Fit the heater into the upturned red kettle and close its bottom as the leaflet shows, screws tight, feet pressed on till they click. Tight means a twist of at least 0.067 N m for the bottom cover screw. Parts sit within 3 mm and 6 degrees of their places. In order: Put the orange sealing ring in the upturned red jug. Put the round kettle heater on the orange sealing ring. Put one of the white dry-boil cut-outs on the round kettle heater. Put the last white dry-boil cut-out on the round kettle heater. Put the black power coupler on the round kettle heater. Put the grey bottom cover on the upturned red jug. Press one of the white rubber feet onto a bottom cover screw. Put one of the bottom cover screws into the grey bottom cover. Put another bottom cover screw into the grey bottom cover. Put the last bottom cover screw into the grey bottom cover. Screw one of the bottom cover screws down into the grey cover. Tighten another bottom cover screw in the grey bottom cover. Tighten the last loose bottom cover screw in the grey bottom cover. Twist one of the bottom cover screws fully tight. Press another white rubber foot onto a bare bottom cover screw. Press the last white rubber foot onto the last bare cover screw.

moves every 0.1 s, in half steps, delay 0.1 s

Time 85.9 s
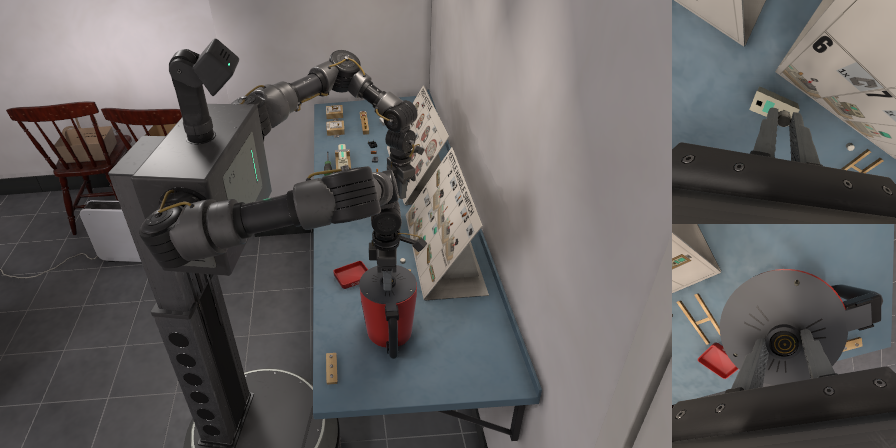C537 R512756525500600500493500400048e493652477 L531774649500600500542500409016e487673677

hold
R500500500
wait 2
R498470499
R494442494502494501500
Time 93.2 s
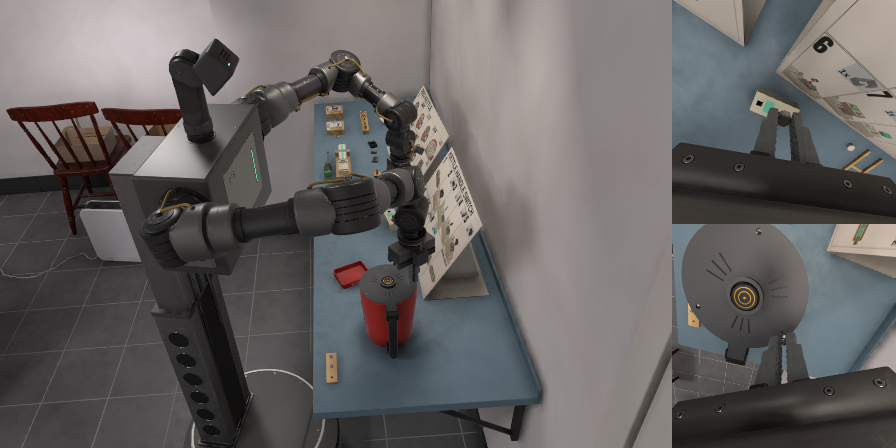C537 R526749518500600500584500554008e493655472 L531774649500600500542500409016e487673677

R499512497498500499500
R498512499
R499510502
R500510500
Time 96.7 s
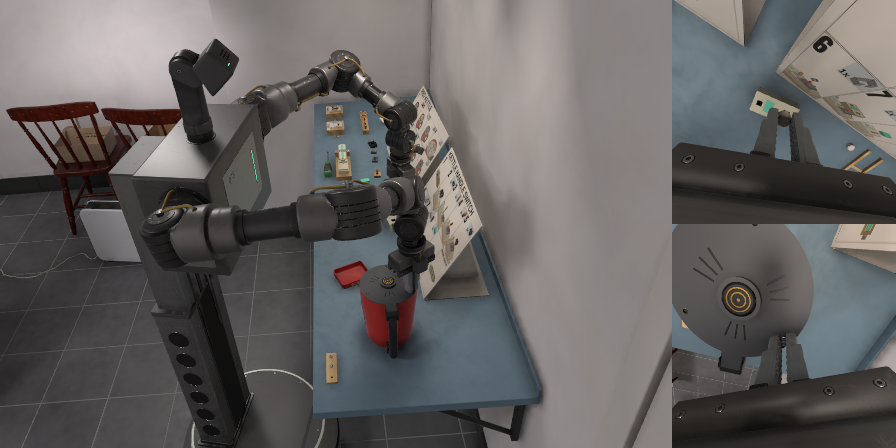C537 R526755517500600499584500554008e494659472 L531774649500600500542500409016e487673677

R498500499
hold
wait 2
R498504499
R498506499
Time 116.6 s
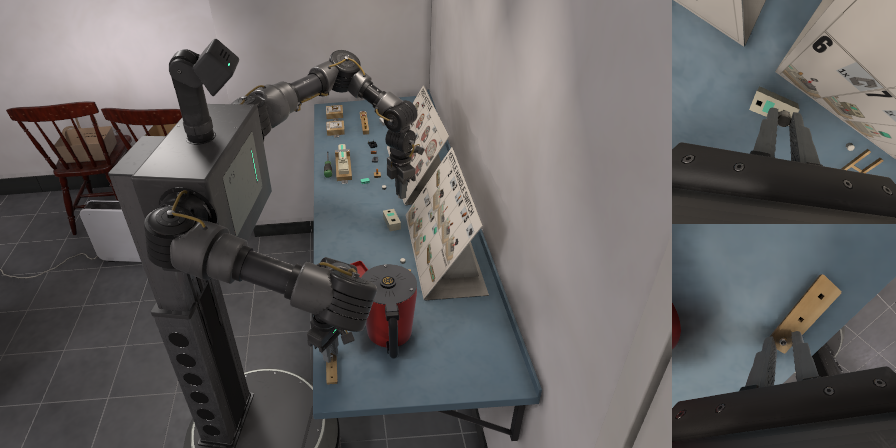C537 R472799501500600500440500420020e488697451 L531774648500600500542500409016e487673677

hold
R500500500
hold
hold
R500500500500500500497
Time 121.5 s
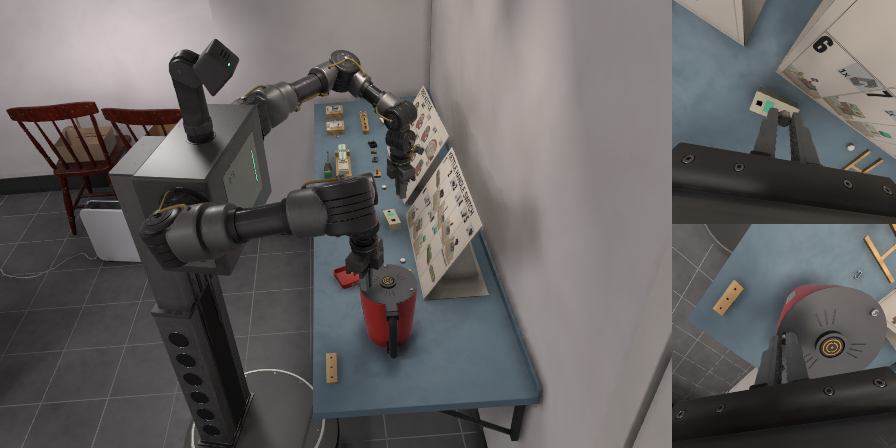C537 R498751516501600500551500586007e491649464 L531774649500600500542500409016e487673677

R500512500
R500510500
R500508500
R498510499
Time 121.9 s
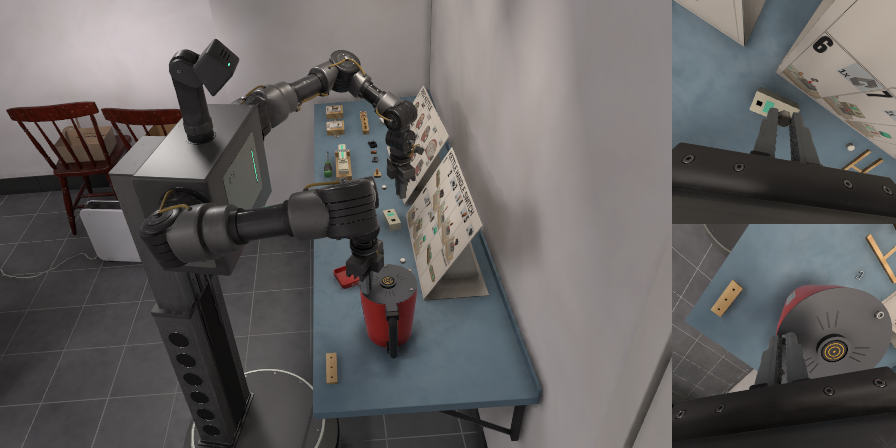C537 R498754516500600500551500586007e492651465 L531774649500600500542500409016e487673677

R498510499
R500500500
hold
hold
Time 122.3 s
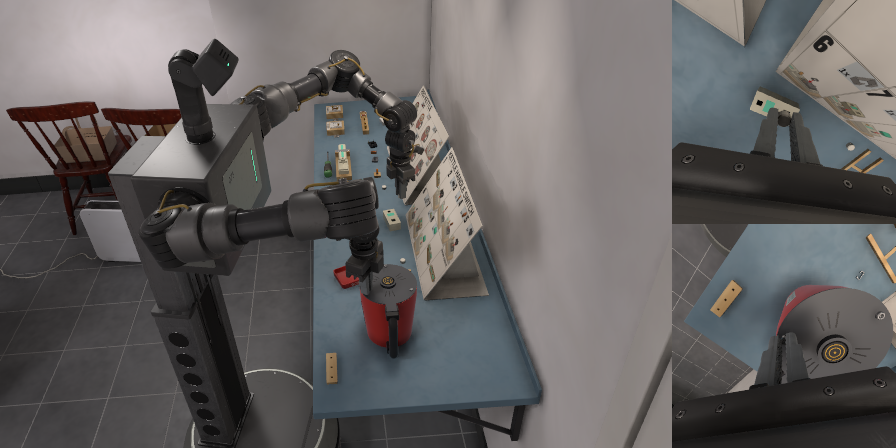C537 R498754516501600500551499586007e492652465 L531774649500600500542500409016e487673677

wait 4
R501500498
hold
R500502500
hold
hold
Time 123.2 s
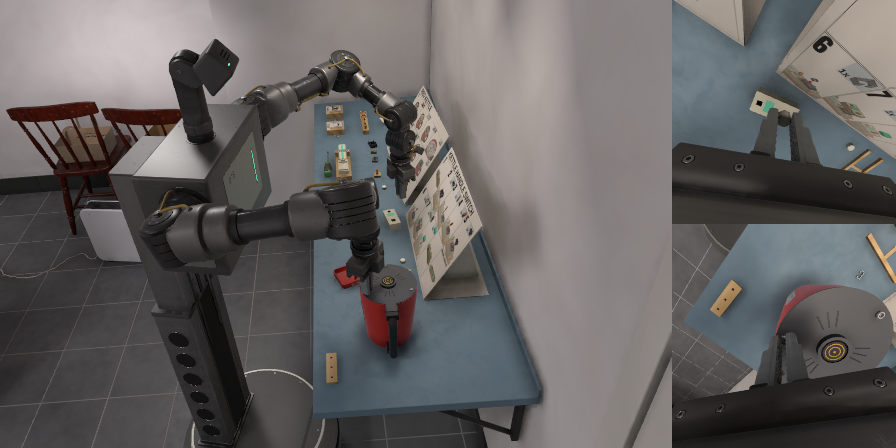C537 R498754516501600500551500586007e492652465 L531774649500600500542500409016e487673677

R496500502
R496502502
hold
R496502499
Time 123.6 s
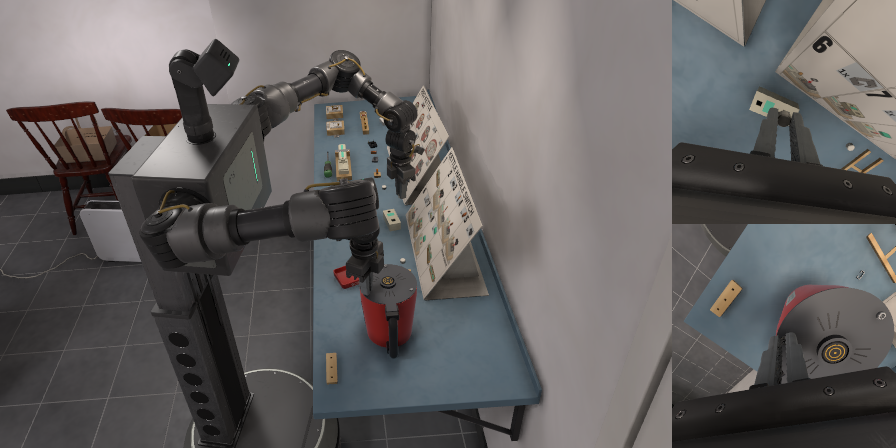C537 R498754516501600500551500586007e492652465 L531774649500600500542500409016e487673677

R497500498
hold
R499500497
hold
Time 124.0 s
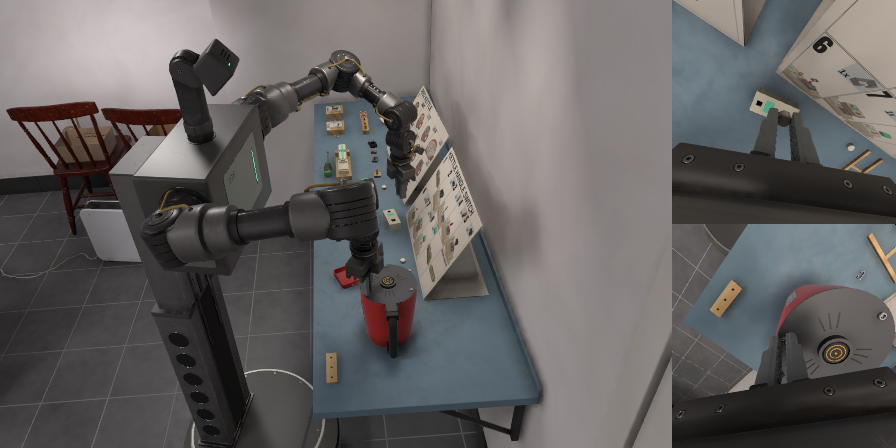C537 R498755516501600500551499586007e492652465 L531774649500600500542500409016e487673677

R499502497
R501502498
R503502499
R502502501
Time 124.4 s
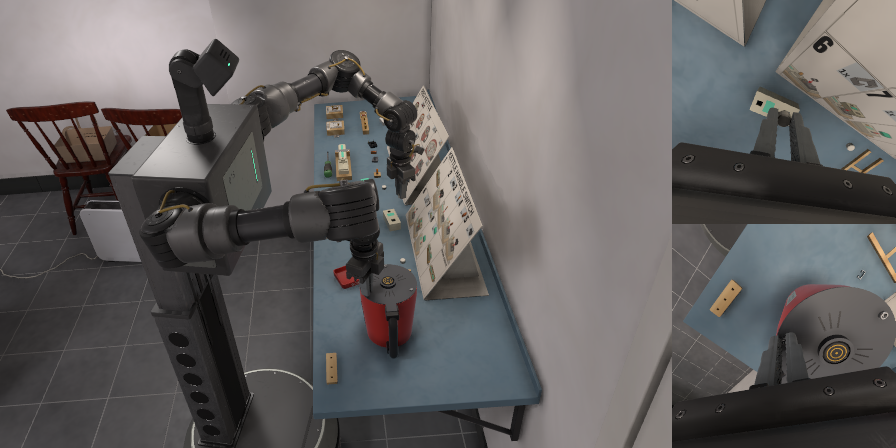C537 R498755516500600500551499586007e492652464 L531774649500600500542500409016e487673677

hold
R499500502
R497500501
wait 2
R497502501
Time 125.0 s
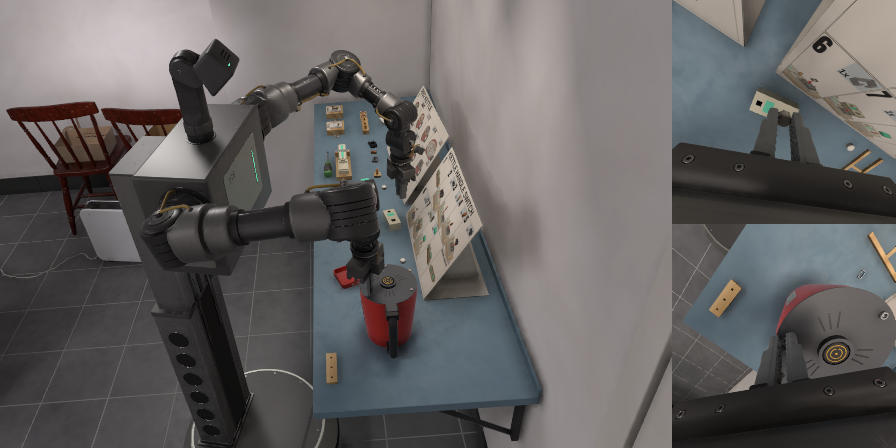C537 R498755516501600500551499586007e492652465 L531774649500600500542500409016e487673677

R497504501
R497504501
R500500500
hold
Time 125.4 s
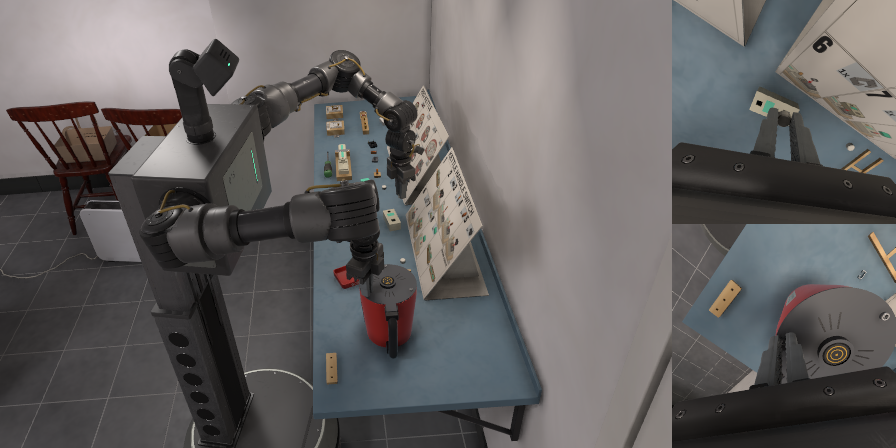C537 R498756516501600500551500586007e492653465 L531774649500600500542500409016e487673677

hold
hold
hold
hold
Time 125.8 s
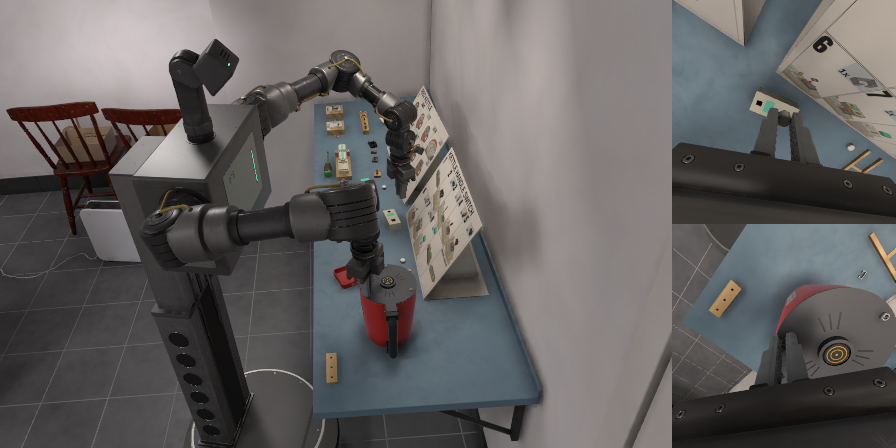C537 R498756516500600500551500586008e492653465 L531774649500600500542500409016e487673677

R497500501500544500500
R497500501500590500500
R497500501500608500500
R500500500500612500500
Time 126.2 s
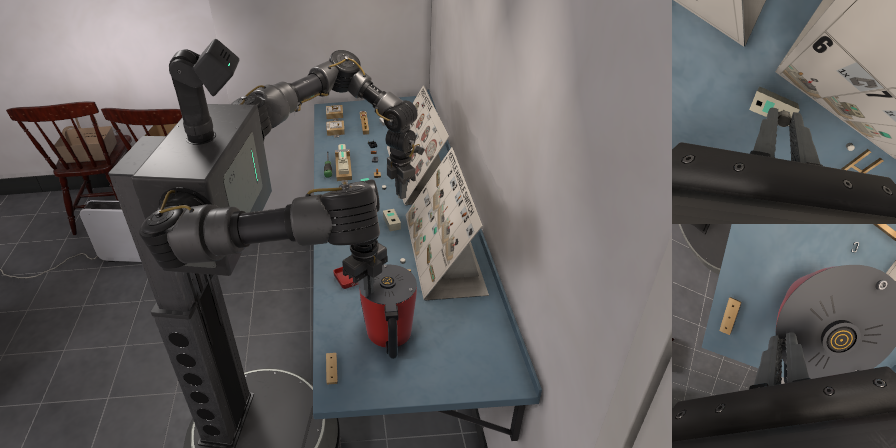C537 R498756516501600500581500558008e492654464 L531774649500600500542500409016e487673677

R499500502500612500500
R499500502500610500500e502514494
R499500502500608500500
R499502502501608498500
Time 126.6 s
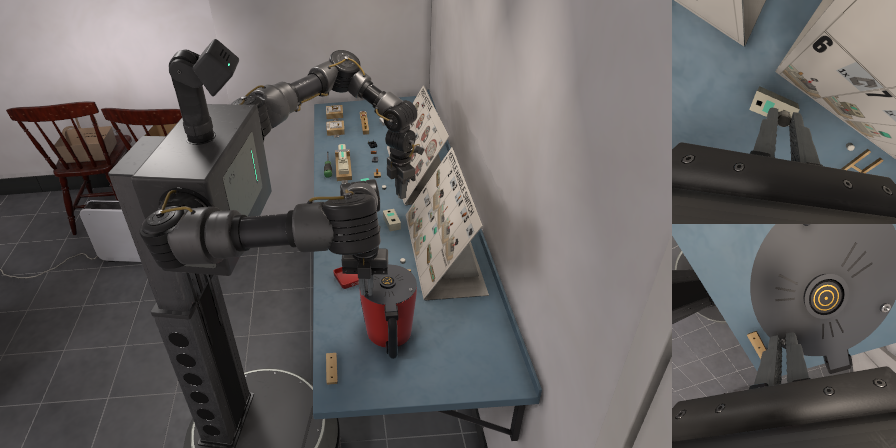C537 R498756516500600499598500480008e493658463 L531774649500600500542500409016e487673677

R499502502501610498500
R499502502500612500500e501504498
R499502502502610501500e499490502
R500502500500608500500
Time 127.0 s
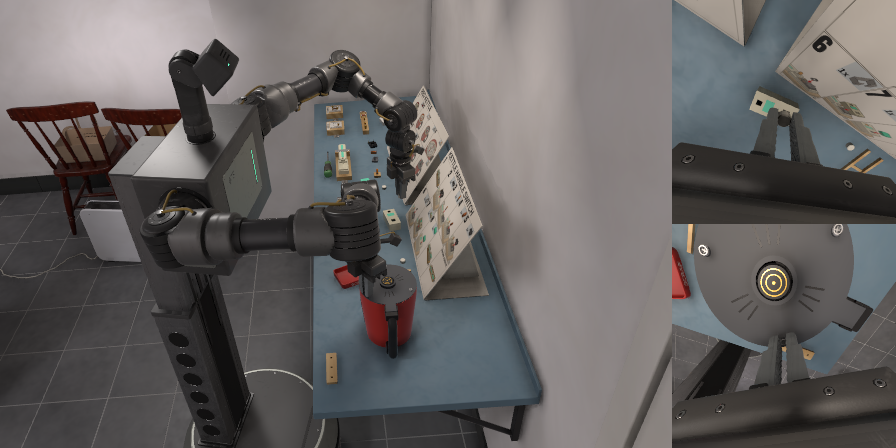C537 R498756516500600499553500415008e493661462 L531774648500600500542500409016e487673677

R500502500500610500500
R500502500500612500500e500498500
R500502500500610500500e499488504
R500502500500608500500
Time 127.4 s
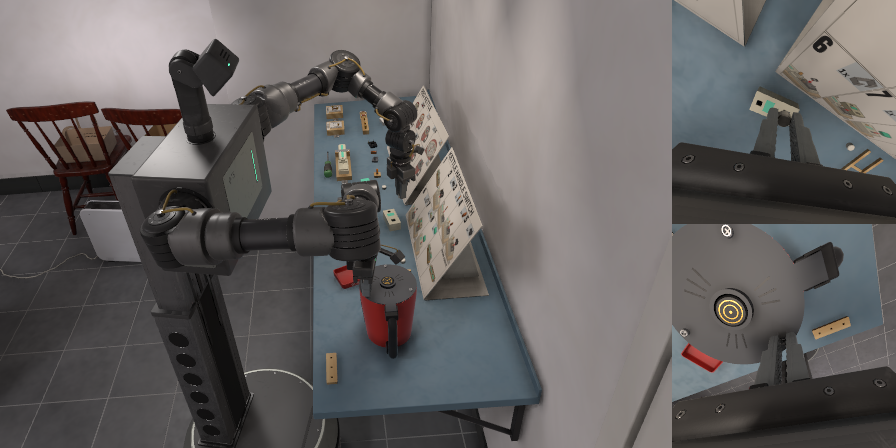C537 R498756516500600500465500406008e493660462 L531774649500600500542500409016e487673677

R500502500500610500500
R500502500500610500500e500498500
R500502500500608500500e499490504
R500502500500610500500
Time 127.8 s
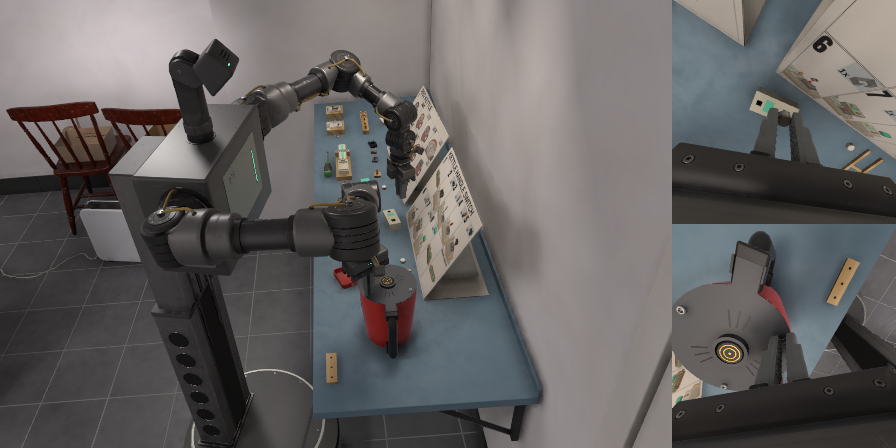C537 R498756516500600500408500461008e493660462 L531774649500600500542500409016e487673677

R500502500500610500500e501508496
R500502500500610500500e500492500
R500502500500608500500
R500502500500608500500e501510496
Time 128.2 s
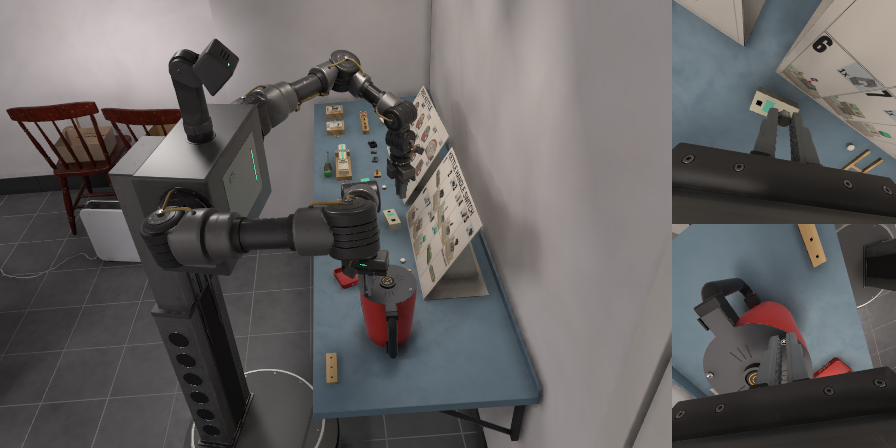C537 R498756516500600500405500531008e493661461 L531774649500600500542500409016e487672677

R500502500500610500500
R500502500500602500512
R500502500500566500500
hold
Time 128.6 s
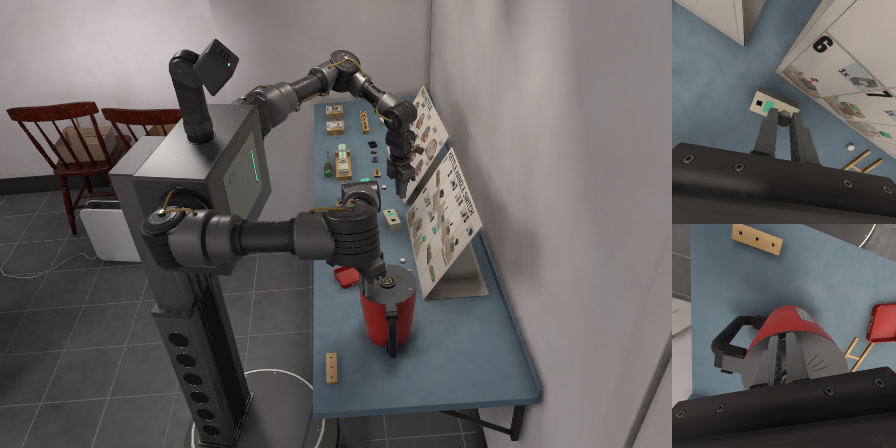C537 R498756516500600500454500589008e493664461 L531774649500600500542500409016e487673677

R500502500500504500500
hold
hold
R498498499500454500500e499488504
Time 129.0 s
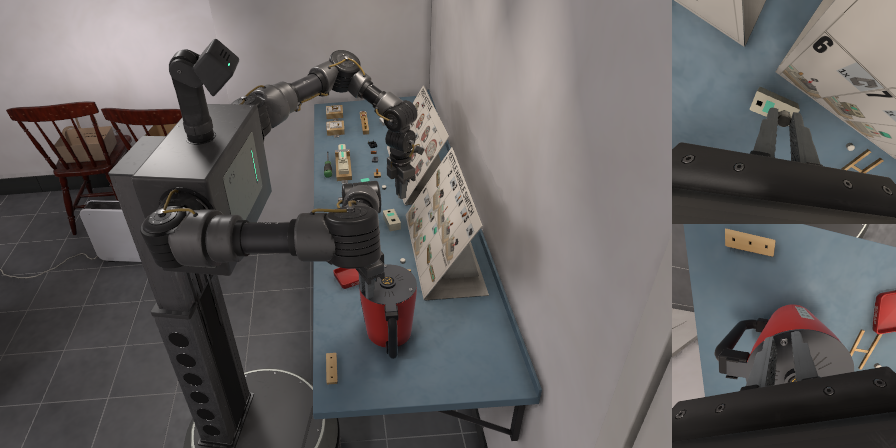C537 R498756516500600500456500590020e493664461 L531774649500600500542500409016e487673677

R498498499500408500500
R500500500502390501500
R500500500502388501500e498482503
R500498500500390500500
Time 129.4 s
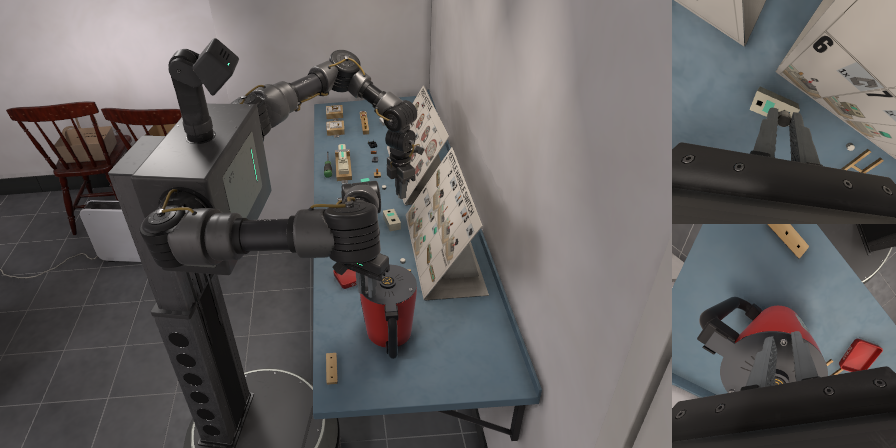C537 R498756516500600501407499536020e493661461 L531774649500600500542500409016e487673677

R498500499500390500500
R500500500500390500500e499480509
R500500500500388500500
R500498500500388500500
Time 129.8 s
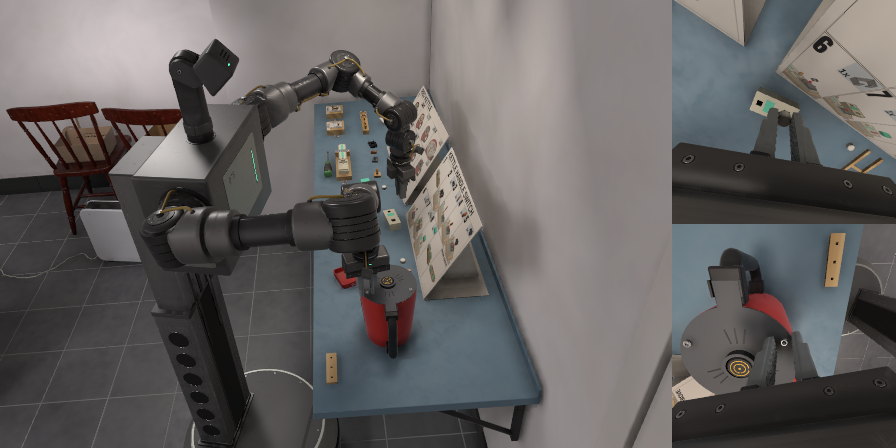C537 R498756516499600500410499456020e493657463 L531774649500600500542500409016e487673677

R498500499500390500500
R500498500501388498500e497480508
R500500500500388500500
R500498500500390500500e497478512
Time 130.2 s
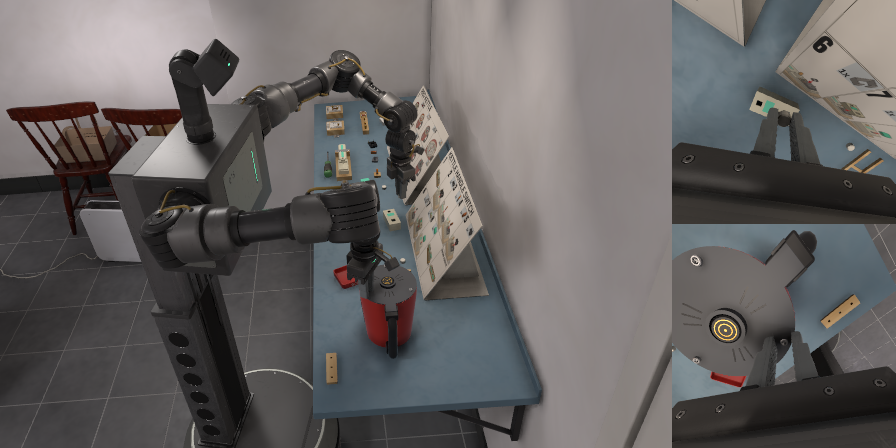C537 R498756516500600500471500404020e492653465 L531774649500600500542500409016e487673677

R500500500500388500500
R498500499500388500500
R500500500502390501500e497480512
R501498498500390500500
